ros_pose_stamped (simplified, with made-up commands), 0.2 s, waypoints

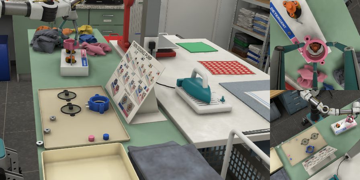R 611 139 135, 0 0 -100, -27 96 0, 88, tips 0 -48 199, 44 26 199, -45 26 200. Base. Camera 61 -1924 752, 41 82 -40, 91 -42 7
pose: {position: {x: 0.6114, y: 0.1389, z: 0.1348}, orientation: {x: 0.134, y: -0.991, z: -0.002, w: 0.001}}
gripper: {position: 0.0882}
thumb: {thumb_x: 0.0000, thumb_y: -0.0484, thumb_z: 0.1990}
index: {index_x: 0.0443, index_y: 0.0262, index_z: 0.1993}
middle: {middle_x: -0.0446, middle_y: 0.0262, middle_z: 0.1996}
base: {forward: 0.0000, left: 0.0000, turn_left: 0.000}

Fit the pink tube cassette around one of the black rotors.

pose: {position: {x: 0.6116, y: 0.1389, z: 0.1167}, orientation: {x: 0.134, y: -0.991, z: -0.002, w: 0.000}}
gripper: {position: 0.0736}
thumb: {thumb_x: 0.0000, thumb_y: -0.0408, thumb_z: 0.1986}
index: {index_x: 0.0324, index_y: 0.0207, index_z: 0.1983}
middle: {middle_x: -0.0328, middle_y: 0.0206, middle_z: 0.1986}
base: {forward: 0.0000, left: 0.0001, turn_left: 0.000}
